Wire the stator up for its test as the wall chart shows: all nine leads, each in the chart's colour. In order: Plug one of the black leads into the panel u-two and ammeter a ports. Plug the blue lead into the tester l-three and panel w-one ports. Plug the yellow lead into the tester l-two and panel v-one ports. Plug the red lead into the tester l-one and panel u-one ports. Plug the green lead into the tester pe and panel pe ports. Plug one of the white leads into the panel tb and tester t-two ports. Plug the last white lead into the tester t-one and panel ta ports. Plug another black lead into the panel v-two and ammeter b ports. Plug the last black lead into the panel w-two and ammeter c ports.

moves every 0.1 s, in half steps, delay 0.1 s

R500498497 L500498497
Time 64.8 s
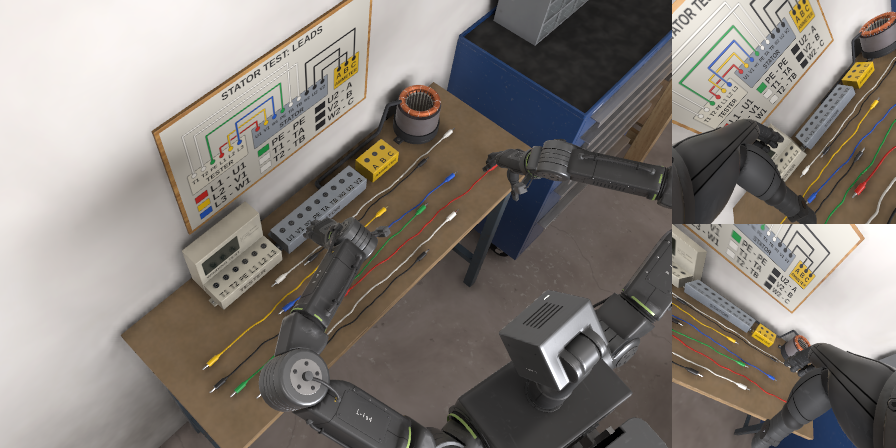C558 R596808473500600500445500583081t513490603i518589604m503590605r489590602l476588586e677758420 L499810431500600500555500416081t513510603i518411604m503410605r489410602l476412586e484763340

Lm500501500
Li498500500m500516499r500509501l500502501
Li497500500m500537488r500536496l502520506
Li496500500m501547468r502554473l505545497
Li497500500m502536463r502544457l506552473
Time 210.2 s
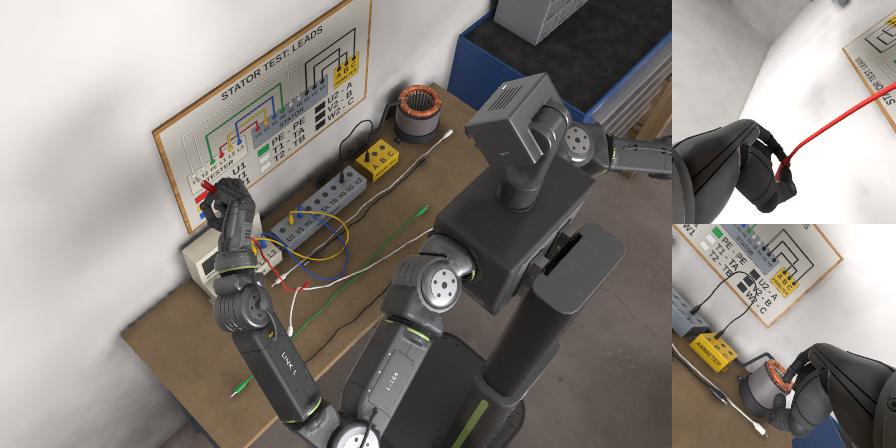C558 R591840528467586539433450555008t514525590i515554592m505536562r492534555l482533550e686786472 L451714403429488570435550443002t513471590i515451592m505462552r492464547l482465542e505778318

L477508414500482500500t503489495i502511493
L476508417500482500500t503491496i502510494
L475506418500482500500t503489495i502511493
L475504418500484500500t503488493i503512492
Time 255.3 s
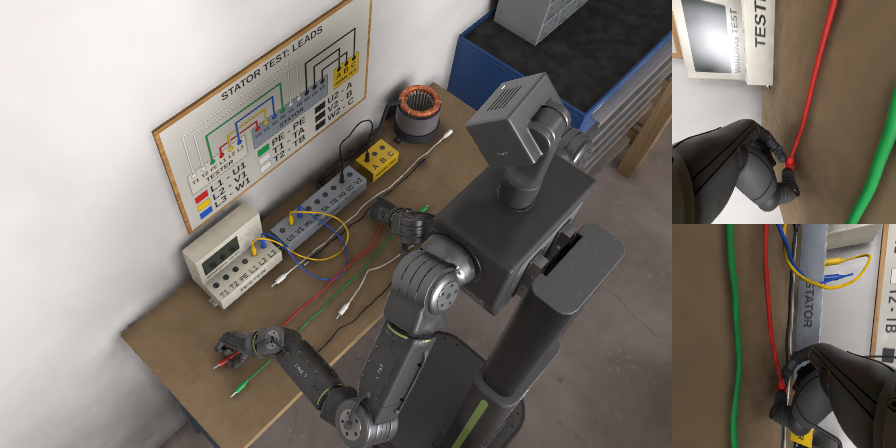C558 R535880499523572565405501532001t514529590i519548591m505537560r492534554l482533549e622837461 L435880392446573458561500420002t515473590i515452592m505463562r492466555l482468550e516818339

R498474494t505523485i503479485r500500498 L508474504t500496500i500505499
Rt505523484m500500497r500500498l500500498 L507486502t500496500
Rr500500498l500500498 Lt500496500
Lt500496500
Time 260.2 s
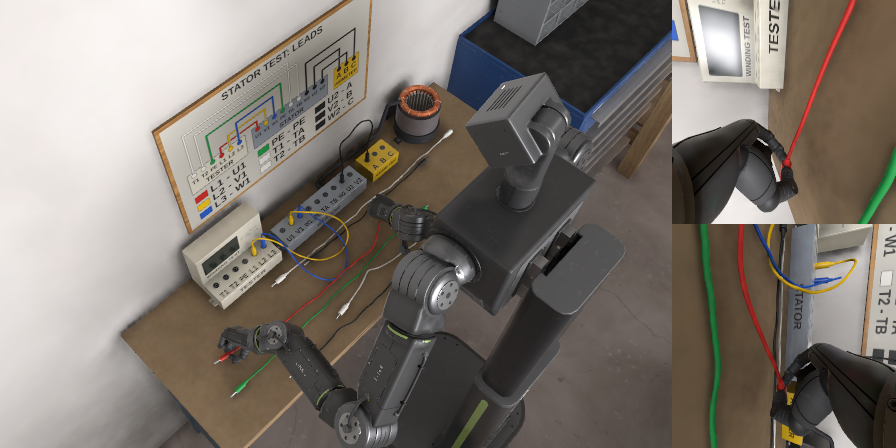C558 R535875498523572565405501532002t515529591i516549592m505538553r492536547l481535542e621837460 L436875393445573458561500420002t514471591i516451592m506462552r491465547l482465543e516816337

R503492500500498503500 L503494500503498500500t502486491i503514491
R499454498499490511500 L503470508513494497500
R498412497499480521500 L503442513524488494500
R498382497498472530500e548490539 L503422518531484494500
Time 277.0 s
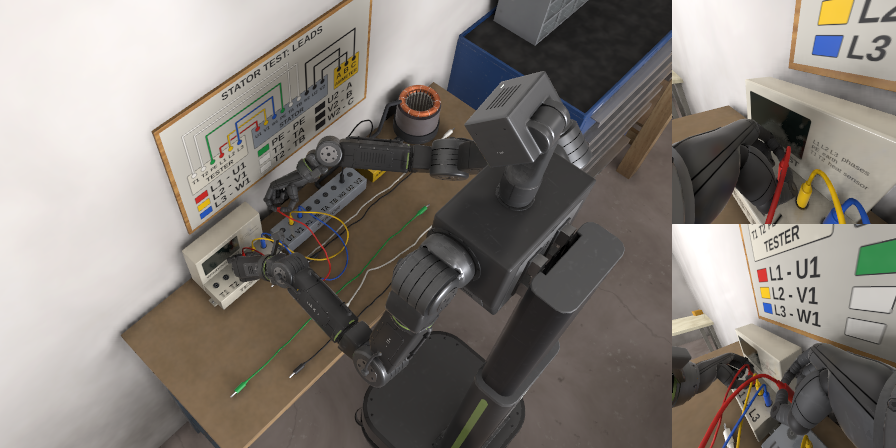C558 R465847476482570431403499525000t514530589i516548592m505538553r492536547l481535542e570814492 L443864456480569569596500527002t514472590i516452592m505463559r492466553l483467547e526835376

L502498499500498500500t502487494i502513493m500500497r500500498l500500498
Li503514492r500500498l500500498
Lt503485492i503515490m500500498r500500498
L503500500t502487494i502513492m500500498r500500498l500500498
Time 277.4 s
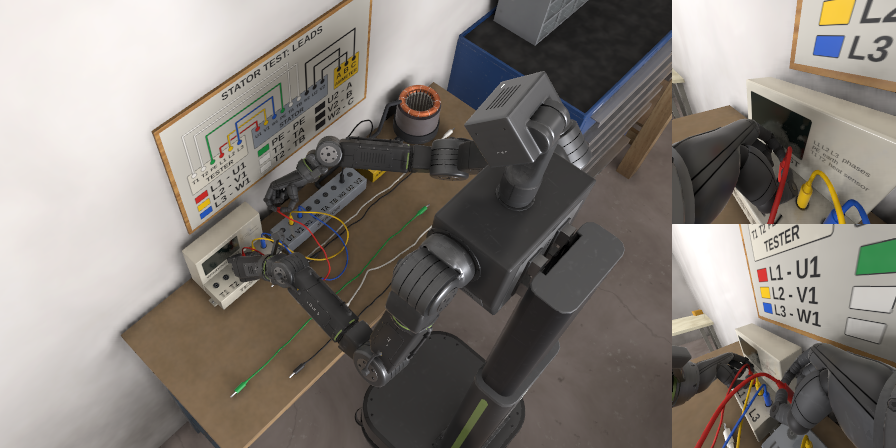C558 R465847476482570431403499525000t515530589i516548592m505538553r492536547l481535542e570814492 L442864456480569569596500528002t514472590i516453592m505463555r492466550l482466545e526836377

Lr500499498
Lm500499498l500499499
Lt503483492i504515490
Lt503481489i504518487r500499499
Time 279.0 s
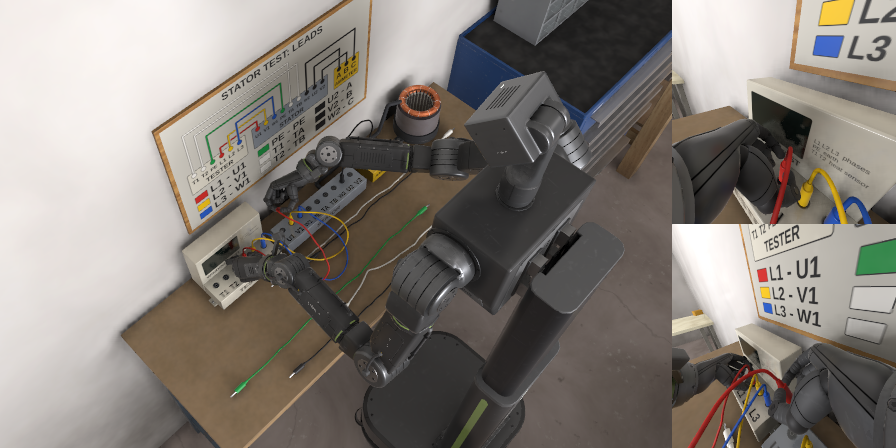C558 R465847476482570431403499525000t517530590i516547591m505538553r492536547l481535542e570814492 L443864456480569569596500528009t515476591i514445592m505464560r492466552l482468548e526836376

L502498499l500500501
Ll500500501
Lr499500502
Ll500500501
Lt500496500i501505500r500500501
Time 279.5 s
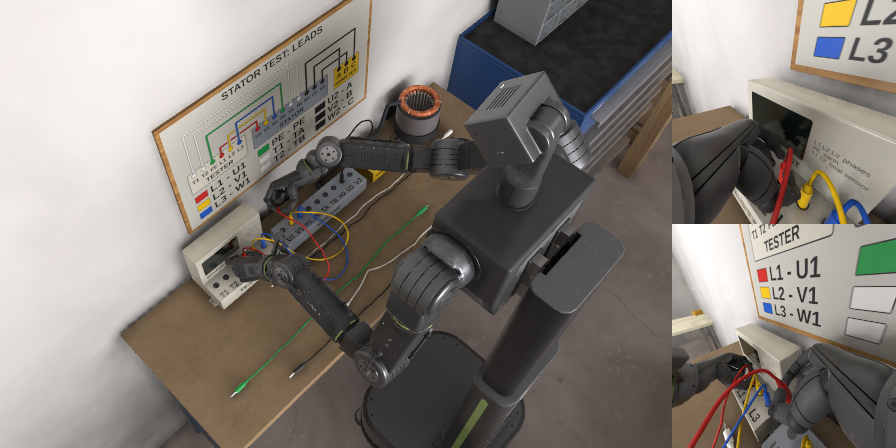C558 R465847476482570431403499525000t517530590i516547591m505538553r492536547l481535542e570814492 L443864456479569569596500528008t515475591i515446592m505464562r492466555l482467550e526836376

hold
Lt500496500i501505500
Lt500502500i501505500
Lt500498498i500504498
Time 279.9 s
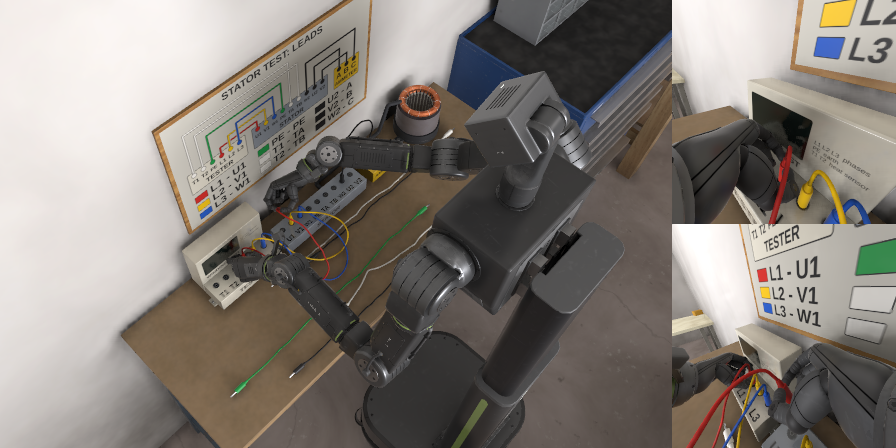C558 R465847476482570431403499525000t517530590i516547591m505538553r492536547l481535542e570814492 L443864456479569569596500528003t515472591i516450592m505464562r492466555l482467550e526836376

Lt501488493i502512492m500500498r500500498l500499498
Lt503478487i504519485m500500497l501500498
Lt503476485i505521483r500500497l501500498
Lm500500497l501500498
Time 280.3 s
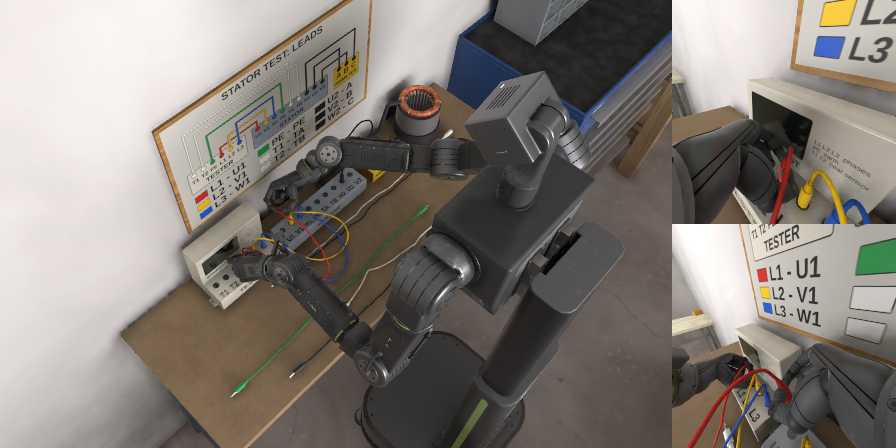C558 R465847476482570431403499525000t517530590i516547591m505538553r492536547l481535542e570814492 L443864456479569569596500528002t515472590i516452591m505464560r492466554l482467548e526836376

Lm500500497r500500498
Rt502521487i505480484 Lt503476484i505522482r500500498l500500498
Lm500500497r500500498l500500498
hold
Lt504475483i506523481m500500498r500500498l500500498
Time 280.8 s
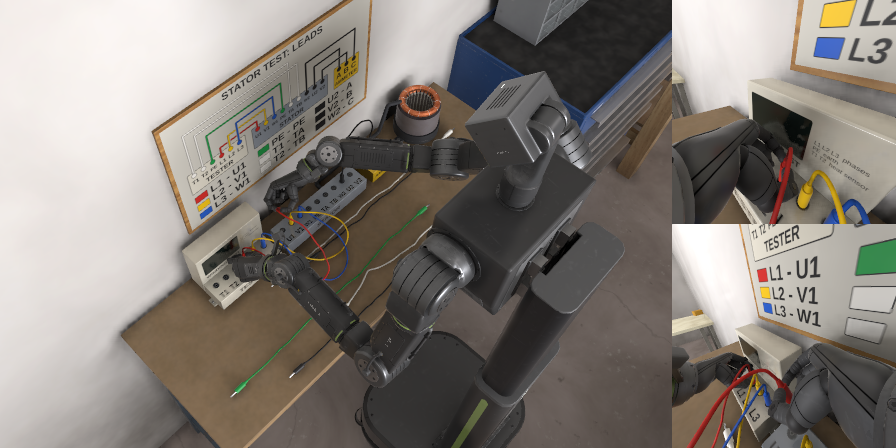C558 R465847476482570431403499525000t517530590i516547591m505538553r492536547l481535542e570814492 L443864456479569569596500528001t515472591i516452592m505464557r492466551l483467546e526836376

hold
Lt503477485i505522483m500499498r500500498l500499498
Lt504476483i506523482r499499498
Lt504475482i506523481
L503502500l500499499
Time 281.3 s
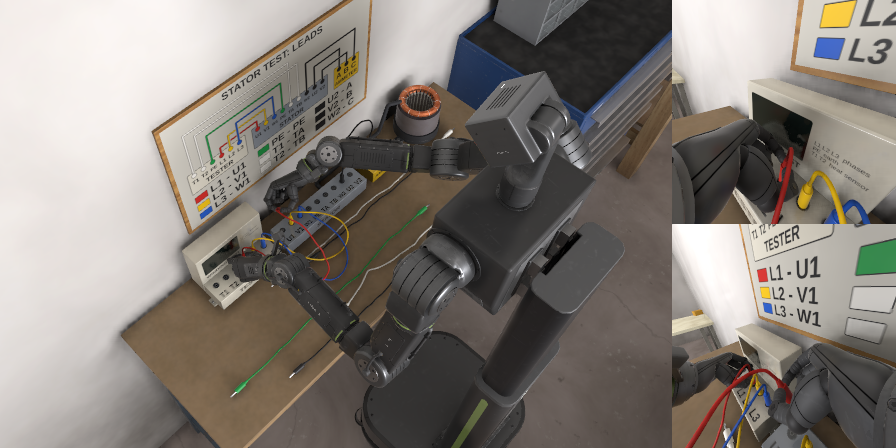C558 R465847476482570431403499525000t517530590i515547591m505538553r492536547l481535542e570814492 L443864455479569569596500528002t515472591i515452593m505463553r492466548l482466543e526836376

L503504500r500499499
L503508500
L503512500499500498500
L503514500
L503516500
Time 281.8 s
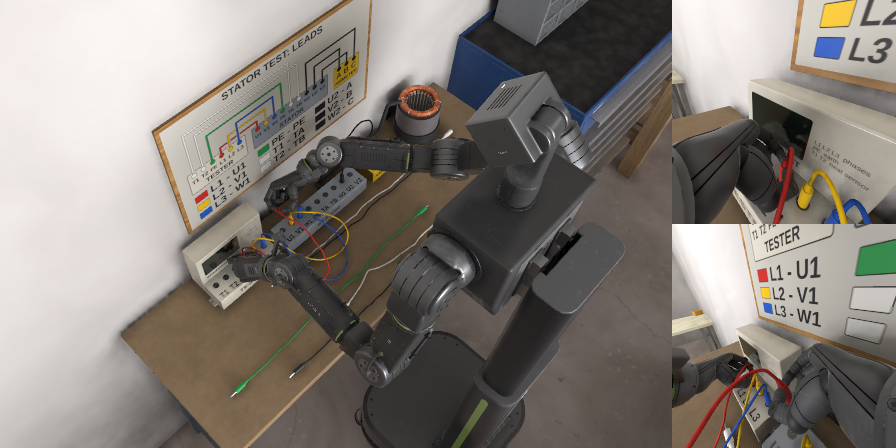C558 R466847476482570431403499525000t517530590i515547591m505538553r492536547l481535542e570814492 L443864455479569569596500528002t515472591i515452592m505463553r492465547l482465542e526836377

L503518500
L503520500
L506518501
Rt501521487i505480483 L506516501499500498500t500476484r500499500
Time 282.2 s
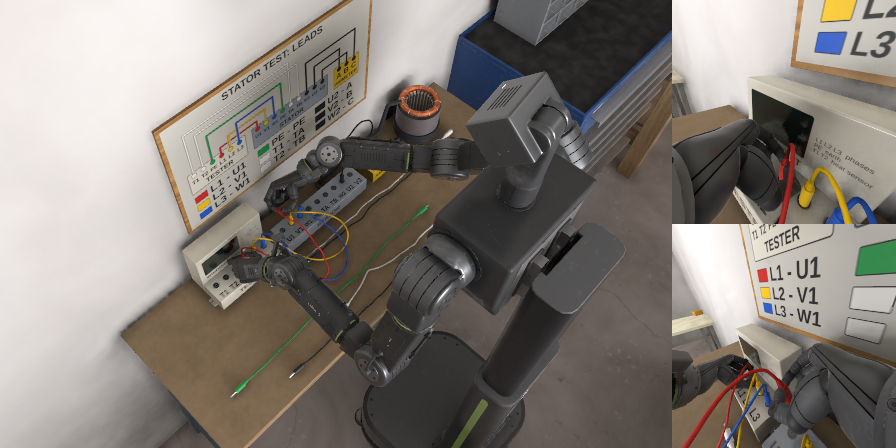C558 R466847476482570431403499525000t517530590i515547591m505538553r492536547l481535542e570814492 L442866455479569569596500528001t518471590i515452592m505463553r492465547l482465542e526836377

hold
hold
hold
L503516500
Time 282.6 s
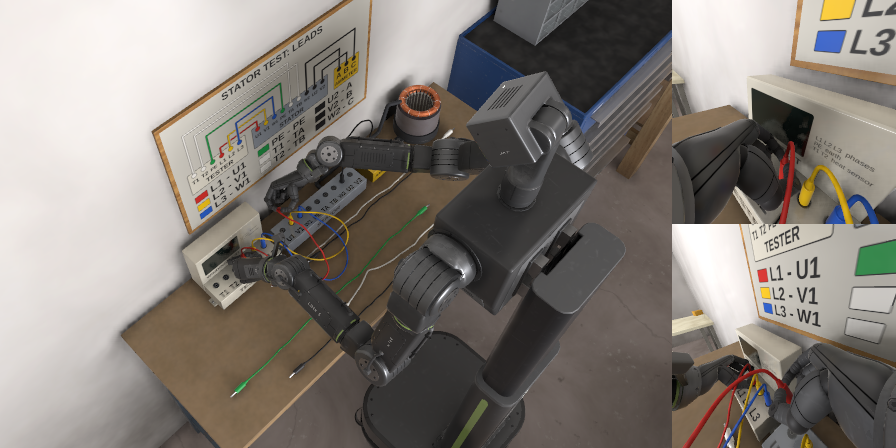C558 R466847476482570431403499525000t516530590i515548591m505538553r492536547l481535542e570814492 L442866456479569569596501528001t519470590i515452592m505463553r492464547l482465542e526836377

L502520499
hold
hold
hold
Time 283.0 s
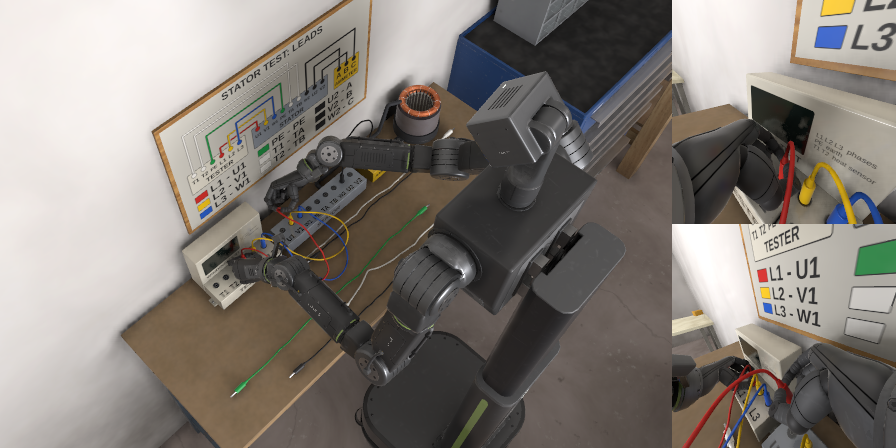C558 R466847476482570431403499525000t516530590i515548591m505538553r492536547l481535542e570814492 L442867456479569569596501528000t519470590i515452592m505463553r492464547l482465542e526836377

R500504500 L503504500t500487494i503514492
R499510498e498496504 L503498500t500499500i500501500
R500514497e498494507 Lt500501500i500499500
R502514499e498494507 L503498500t500502500i500498500
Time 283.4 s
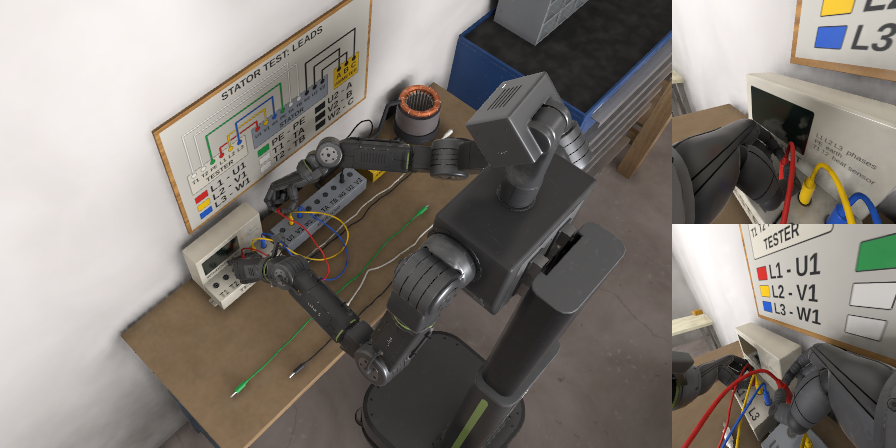C558 R465848476482570431403499525000t516530590i515548591m505538553r492536547l481535542e570813492 L442867456480570569596500528002t519471590i515452593m505463553r492464547l482465542e526836377

R503514500 Lt500502500i500498500
R503514500499500498500 L503494500t500502500i500497500
R504514499 L505478491t500504500i500496499e493496485
R503514498e496496501 L508458481e492496473
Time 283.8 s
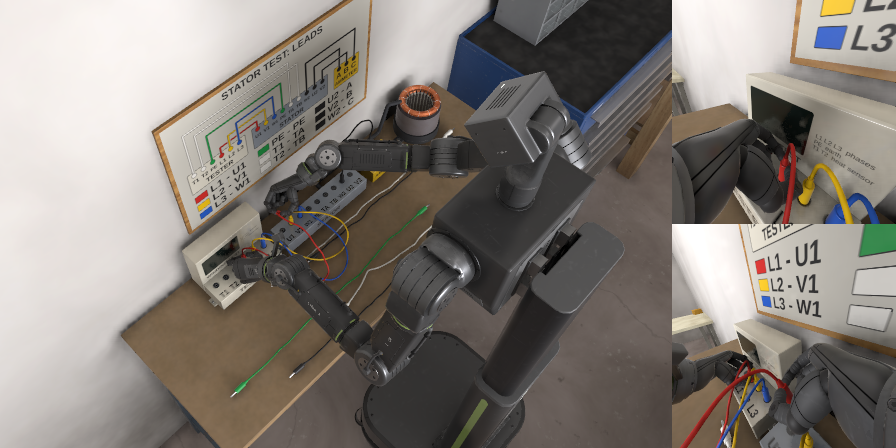C558 R465850476482570431403500525000t516530590i515548591m505538553r492536547l481535542e570813493 L442867456480570569596500528005t519474590i515449593m505463553r492464547l482465542e527836377

R503514498e495494504 L512434473500502500500t499501500i500497500m500501503r500501502l500501501e491494462
R502512499e495494504 L515418471500504500500t497499500i499499500m500500505r500502503l500501504e488490459
R503512500e496494501 L522404470501512502500m500500505r500502505e480484445
R503514500e494494499 L537402469501520502500m500500505r500501503l501501505e476476430
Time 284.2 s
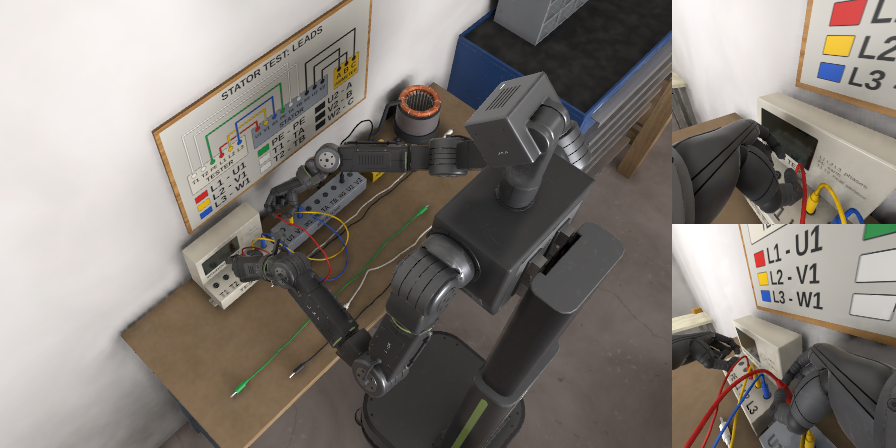C558 R465853476482569430403500525000t516530590i515548591m505538553r492536547l481535542e569812493 L444854451481570569596500527009t517476590i515446592m505463556r492465549l482466545e525835371

R503514500e494494499 L563426464501530502500t498500501m500500505
R503514500500502500500e493494501 L587460458500534500500r500500502l500501503
R503514498e494494499 L603498456500534500500
R504514499e493494498 L601524460500534500500
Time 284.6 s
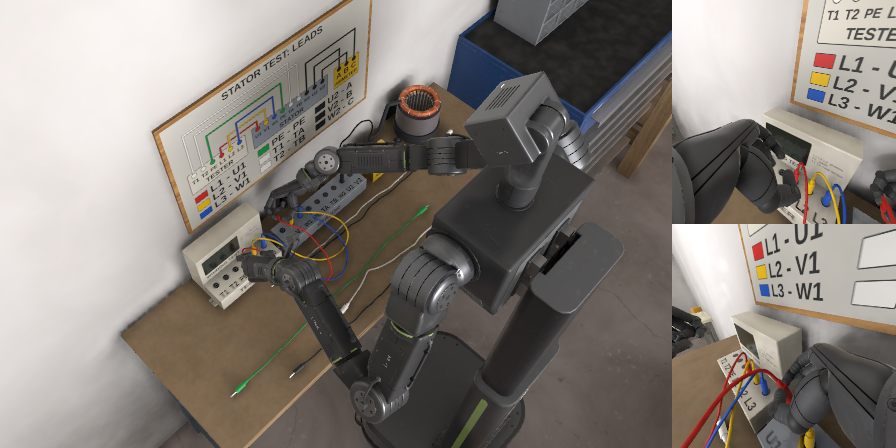C558 R465856476482569430403500525000t516530590i515548591m505538553r492536547l481535542e568811493 L456843444492570571599501510009t515476591i514446592m506463562r492466553l482467549e524830356

R504514499e490496497 L578554473500528500500r500500502
R503512500e490494497 L547572486500524497500
R501508502e493496498 L522560496r500500502
Rt502523484i505479483e496498498
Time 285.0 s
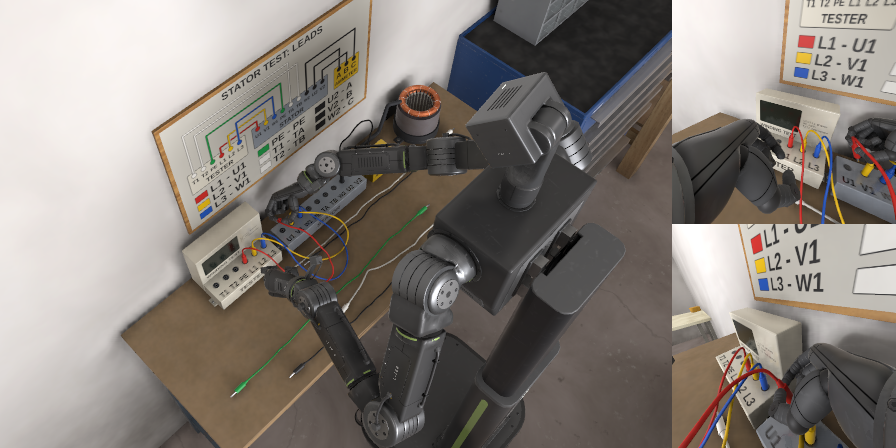C558 R465859476482569430403500526000t516530590i515548591m505538553r492536547l481535542e567811493 L469853440505570572600500493009t514476591i514446592m506463562r492466555l482468550e530824343

R503500500 L504508499500502500500
hold
hold
L503498500
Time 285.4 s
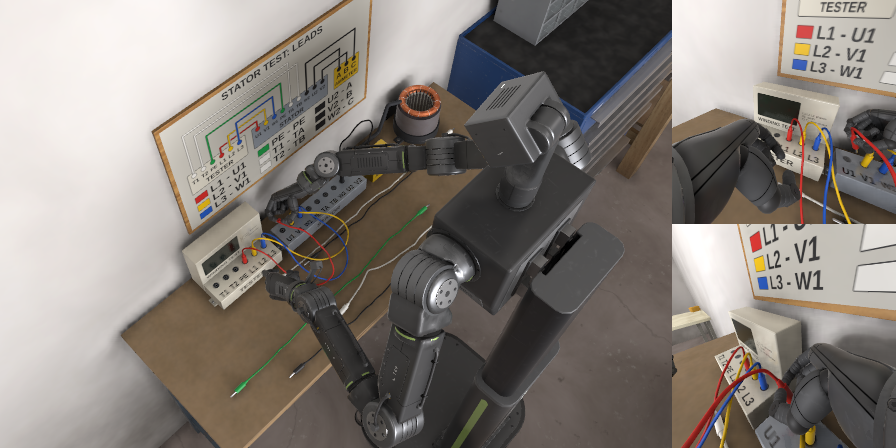C558 R465859476482569430403500526000t516530590i515548592m505538553r492536547l481535542e567811493 L469855439506570572600500492009t514476591i514446592m506463562r492466555l482468550e530824342

hold
hold
R501504494
R497508487
R498514481e487496490
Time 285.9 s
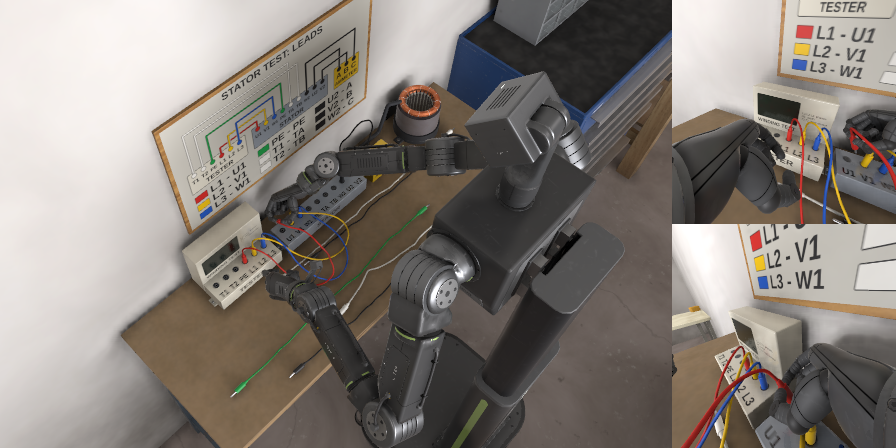C558 R465860476482569430403500526000t516530590i515548592m505538553r492536547l481535542e567811493 L469855440506570571600500492009t514476591i514446592m506463562r492466555l482468550e530824342

R497514480e485492491
R499516486e485492491
R501516492e487496490
R503516498e490496490
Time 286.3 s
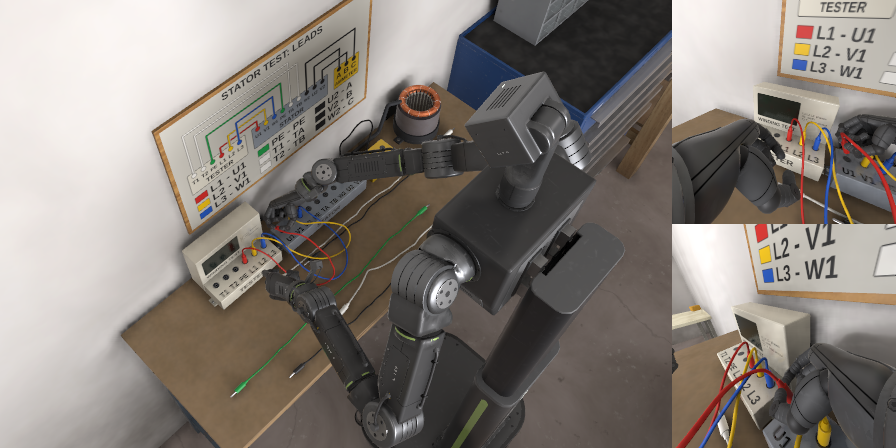C558 R464863472482569430403500526000t516530590i515548592m505538553r492536547l481535542e565810491 L469855440506570572600500492009t514476591i514446592m506463562r492466555l482468550e530824342

R505514504e491496492
Re494498495
hold
hold
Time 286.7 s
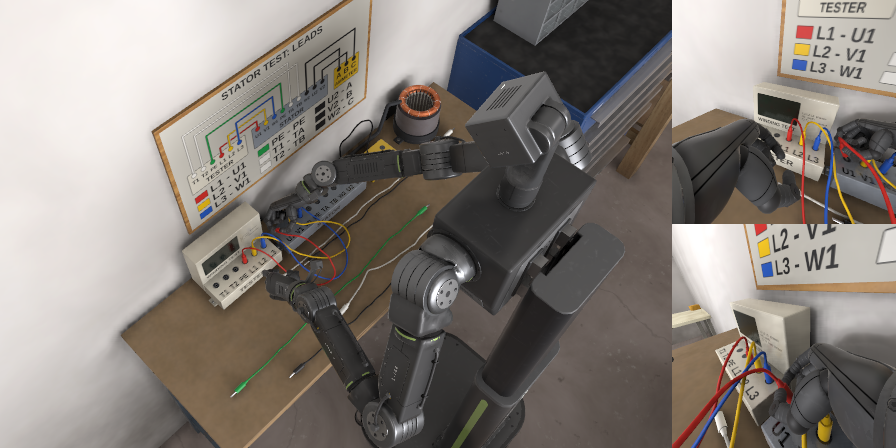C558 R464865472482569430403500526000t516530590i515548592m505538553r492536547l481535542e564809489 L469855439506570572600500492009t514476591i514446592m506463562r492466555l482468550e530824342

hold
R505500506
R507498509t502520488i505480486
R509498511t501518489i504482488e501496512
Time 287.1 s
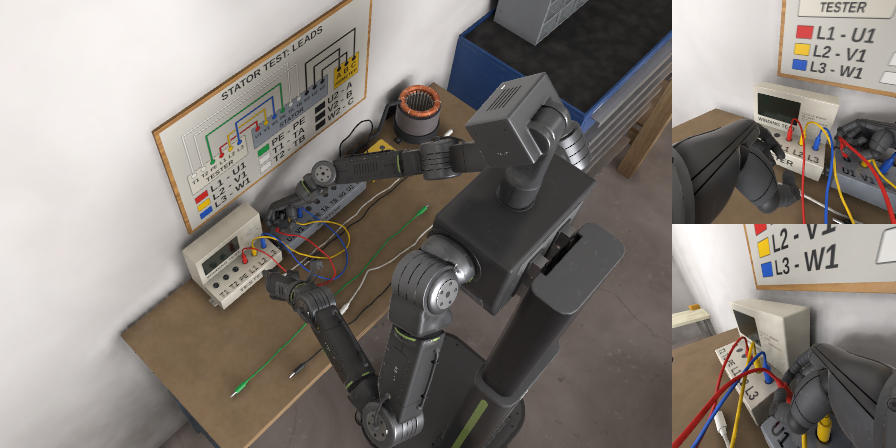C558 R464865473482569430403500526000t517530590i515548592m505538553r492536547l481535542e564809490 L469855439506570572600500492009t514476591i514446592m506463562r492466555l482468550e530824342

R510498513t500516491i503484489e503494513
R509498515t500515492i503484490e504494515
R509498515t500514492i503485490e504496515
R510500513t500514493i502486491e503496513
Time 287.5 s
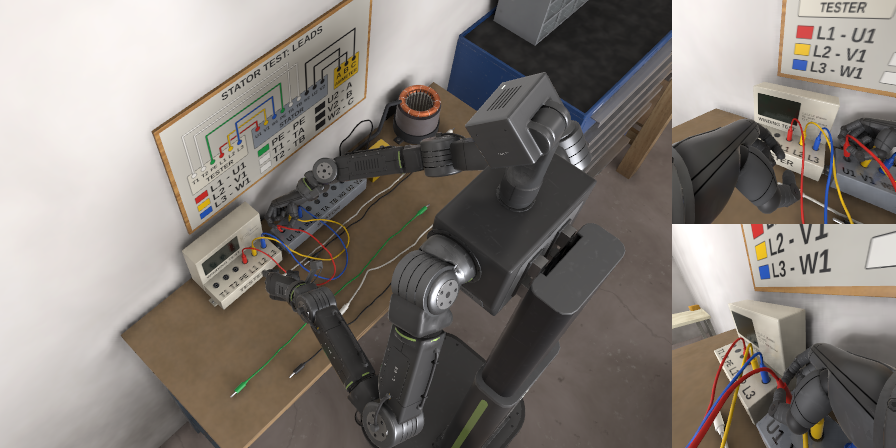C558 R465864474482569430403500526000t517530590i516548592m505538553r492536547l481535542e564808492 L469855439506570572600500492009t514476591i514446592m506463562r492466555l482468550e530824342

R510500513t500514493e503496510
R510504513t500513493i502486492e501496507
R509506511i502487492e500498503
Rt500513493e497498500
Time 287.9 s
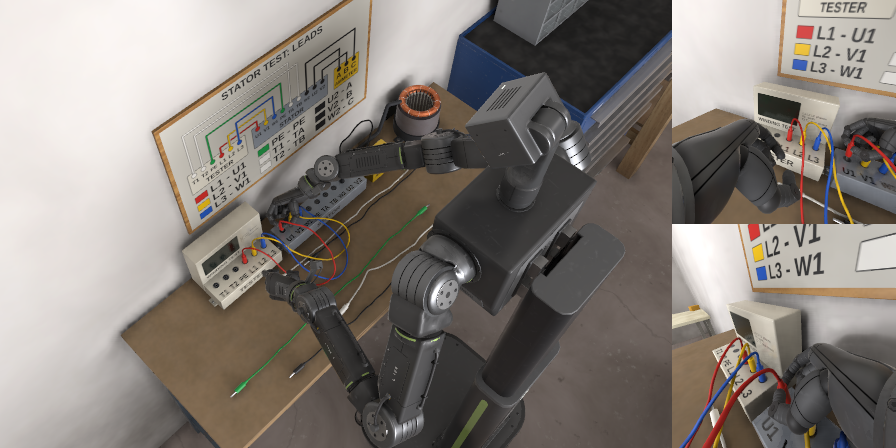C558 R466864476482569430403500526001t516529590i516548592m505538553r492536547l481535542e565807494 L469855439506570572600500492009t514476591i514446592m506463562r492466555l482468550e530824342

R506506505
hold
hold
hold
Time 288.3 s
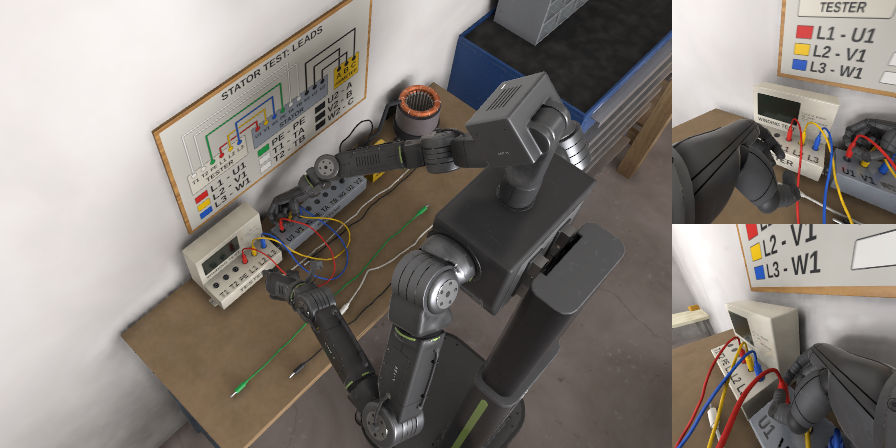C558 R466864477481569430403500526001t516529590i515549593m505538553r492536547l481535542e565807494 L469855440506570572600500492009t514476591i514446592m506463562r492466555l482468550e530824342

hold
hold
hold
hold
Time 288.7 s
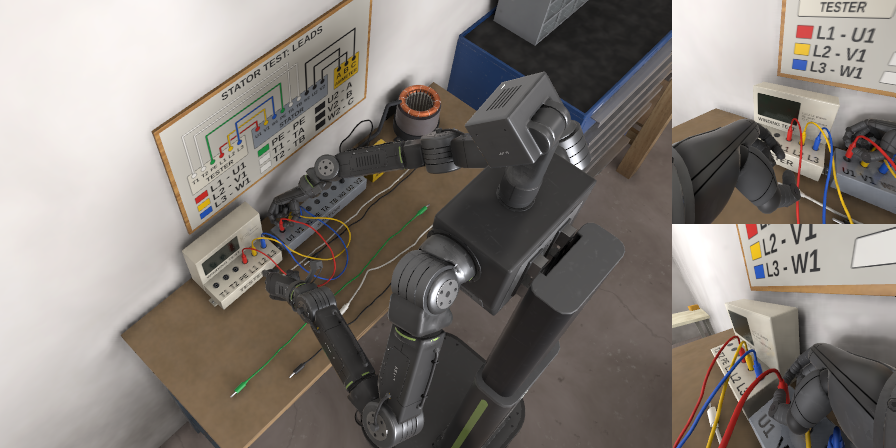C558 R466865477482569430403500526001t516529590i515548593m505538553r492536547l481535542e565807494 L469855440506570572600500492009t514476591i514446592m506463562r492466555l482468550e530824342

hold
R504502499t501520488i504480486l500499501
R504508499t502524483i506477481
R503512500
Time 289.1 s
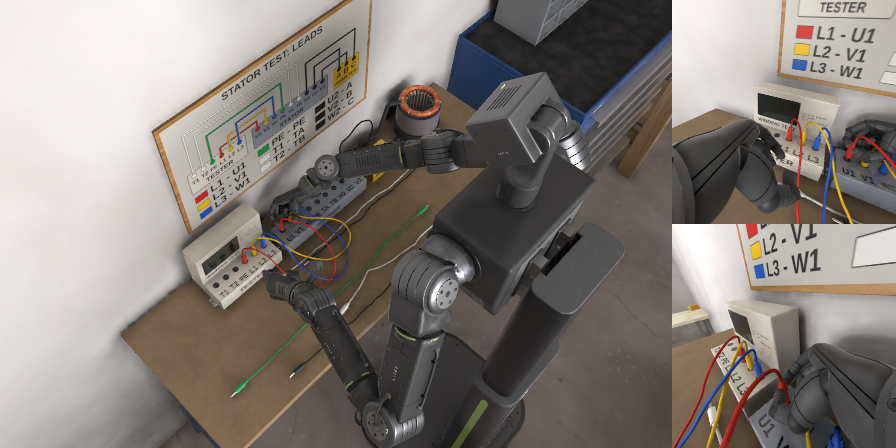C558 R466865477482569430403500526001t516530590i515548592m505538553r492536547l481535543e565807494 L469855439506570572600500492009t514476591i514446592m506463562r492466555l482468550e530824342

R503514500e489498489
R503516500l501501500e487496490
R504520499e489500489
R504522502e489500483
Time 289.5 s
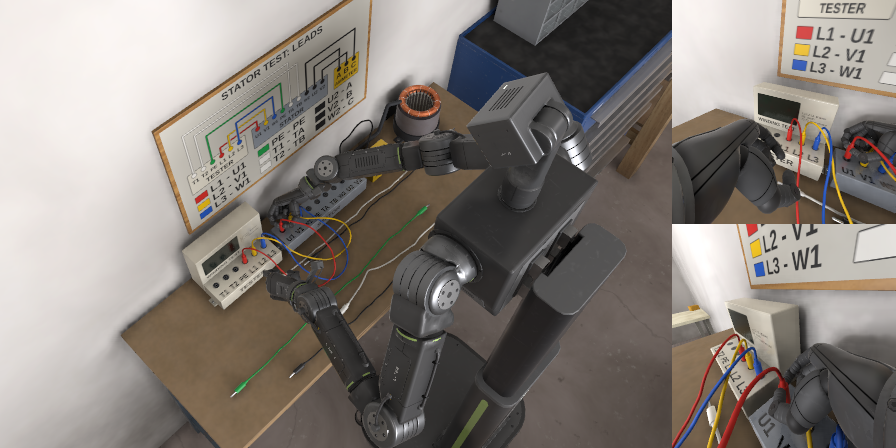C558 R466866477481569430403500526000t517530590i515548592m505538553r492536547l482535543e563807493 L470855439506570572600500492009t514476591i514446592m506463562r492466555l482468550e530824342

R504524502e488500481
Rt501520487i504482486
R507512509
Rt501520486i504482485
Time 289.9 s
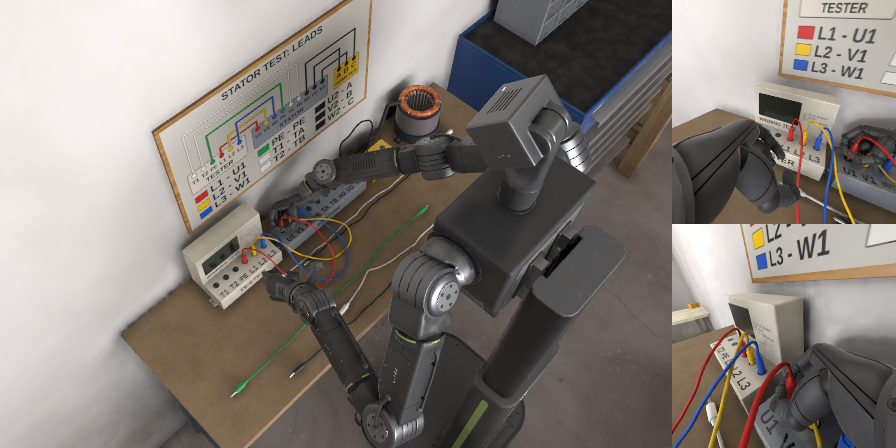C558 R465869475482570431403500525000t518534589i516542590m505538553r492536547l482536543e561806490 L469855439506569572600500492009t514476591i514446592m506463562r492466555l482468550e529824342

Rt501521484i505481483
Rt501522484
Rt502522484
R505502506t501518487i504484486m500500501r500499501
R503498500t498506495i501496495m500501503r499500503l501498502
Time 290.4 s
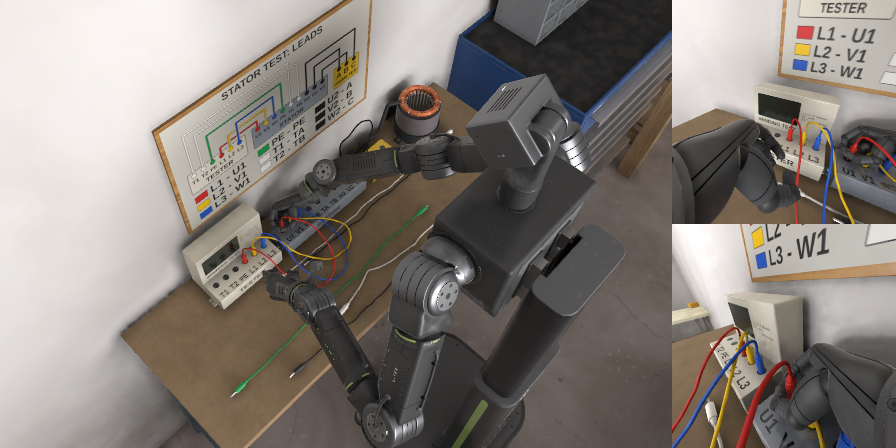C558 R465869475482570431403500525000t518535589i516542591m505538553r492536547l482536543e561806490 L469855439506570572600500492009t514476591i514446592m506463562r492466555l482468550e530824342

R504496499t497493501i499509500m500499507r500498507l501498505
Rt497489502i499512501m500499505r500499504l500499503
Rt496488503i499510501m500499504l500499502
Rt496491501i499506501m500500503r500500502l500500501
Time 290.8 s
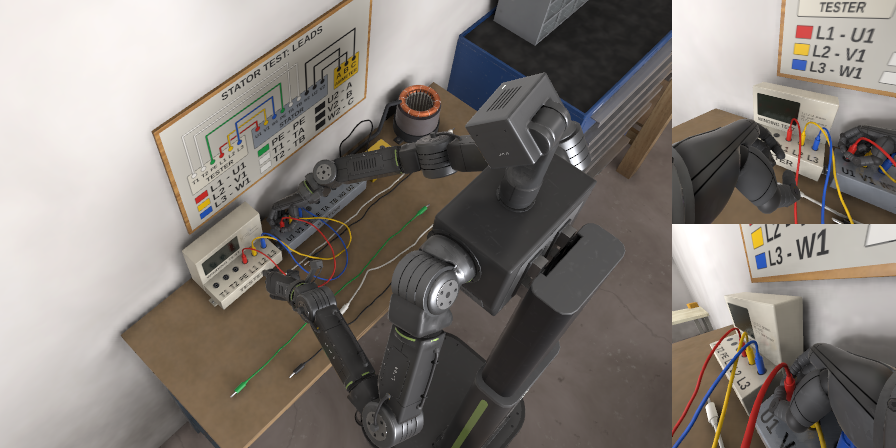C558 R465869475482570431403500526000t517530590i515549591m505537558r492535552l483534547e562807491 L469855440506570571600500492009t514476591i514446592m506463562r492466555l482468550e529824342

R503498498m500500504
Rt498497499l500500501
Rt499499499r500500501l500500501
Rt500501499l500500501
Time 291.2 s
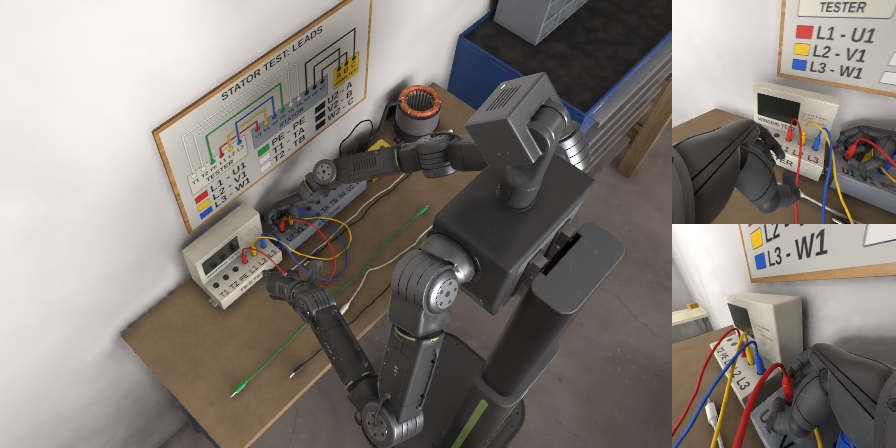C558 R465869475482570431403501526012t513521591i515554592m505537562r492535554l482533548e562807491 L469855440506570572600500492009t514476591i514446592m506463562r492466555l482468550e530824342

Rt500502499r500499501l500500501
R504492502t500503500l500500501
R505484506498498501500t500503500
R506476511
R505474514t501502500
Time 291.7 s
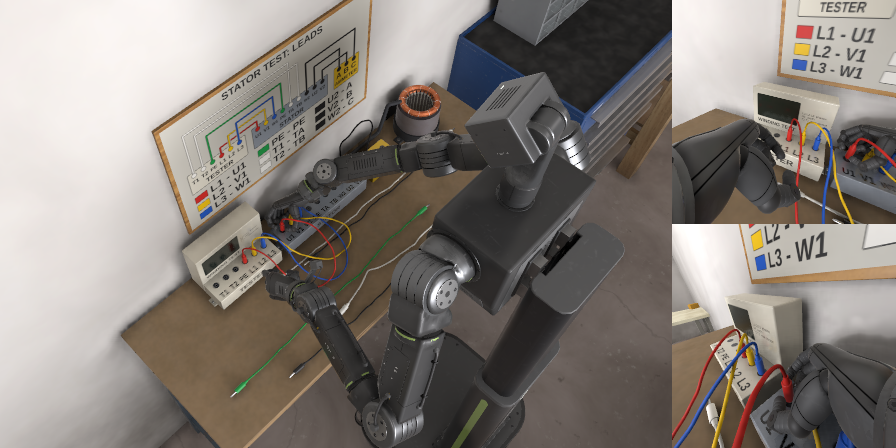C558 R465868475482569430403500525010t513523590i515555592m505537563r492534555l482533549e563806492 L469855440506570572600500492009t514476591i514446592m506463562r492466555l482468550e530824342

R505478509l500499501
Rt501502500
hold
hold
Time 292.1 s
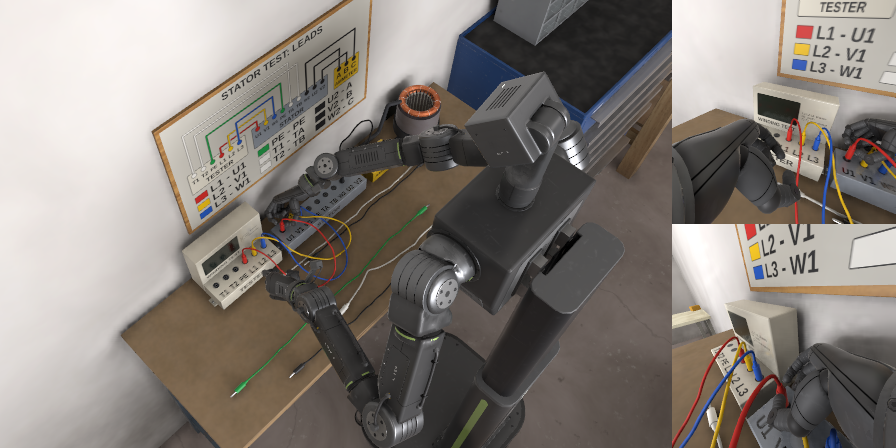C558 R466864477482569430403500525009t514525590i515555592m505537563r492534555l482533550e564806495 L469855440506570572600500492009t514476591i514446592m506463562r492466555l482468550e530824342

Ri500499500
Rt500504500i501495500
hold
Ri501495500
Rt500498500i500495500
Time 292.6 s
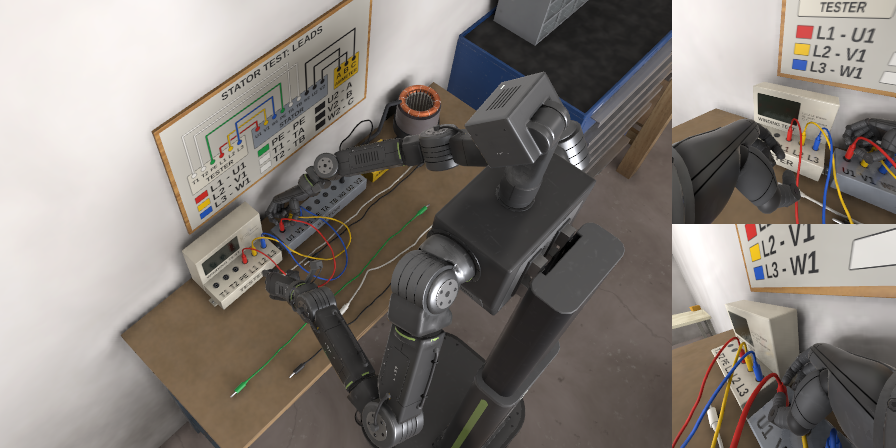C558 R466864477482569430403500525005t515527591i515551592m505537563r492534555l482532550e564806495 L469855440506570571600500492009t514476591i514446592m506463562r492466555l482468550e530824342

Ri500495500
Rt501505497i501493496m500500499l501500499
Rt502517491i503486490m500500497r500500498l501500498
Rt503525484i505480483
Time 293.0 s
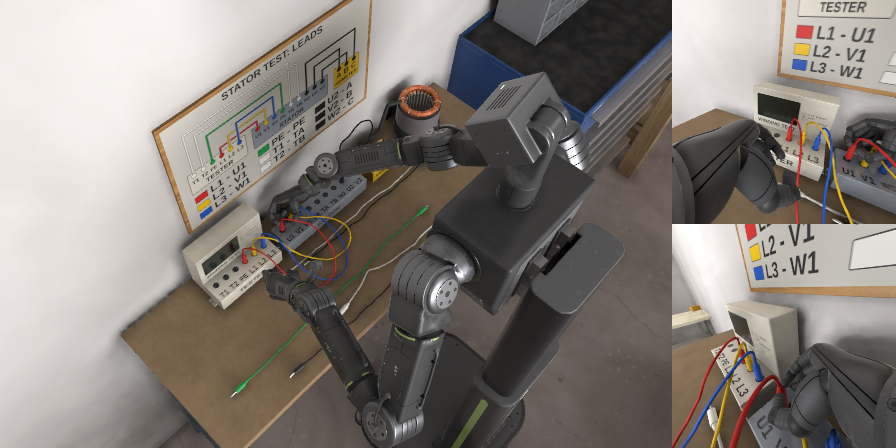C558 R466864477482569430403500525004t515526591i515546592m506537563r492534555l482532550e564806495 L469855440506570572600500492009t514476591i514446592m506463562r492466555l482468550e530824342

Rt503525484m500500497r500500497l501500498
Rt503525484i505479483m500500497l501500498
Rt503525483i505478482r500500498
Rt503526483m500500497r500500498l500500498
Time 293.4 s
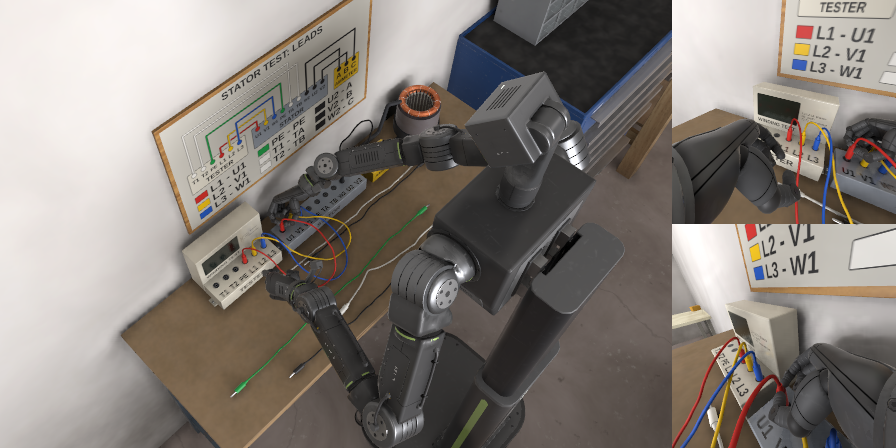C558 R466864477482569430403500525002t515527591i516547592m506537559r492534552l483532548e564806496 L469855440506570572600500492009t514476591i514446592m506463562r492466555l482468550e530824342

Ri506477481r500500498l500500498
hold
Rt504526482i506476480m500500498r500500498l500500498
hold
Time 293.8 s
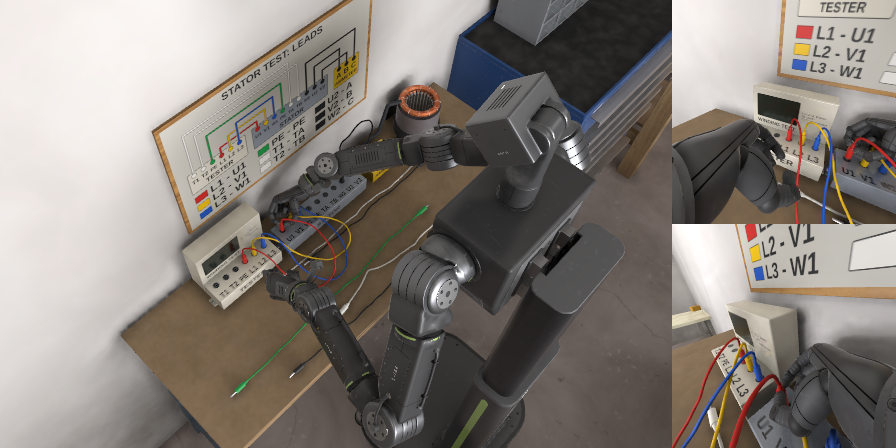C558 R466864477482569430403500525002t515528591i515547593m506537555r492533549l482533545e564805496 L469855440506570572600500492009t514476591i514446592m506463562r492466555l482468550e530824342

hold
Rm500501498r500501499l500501499
R503504500
R502508499501500502500
R503512498
R503514498r499501499l500501499
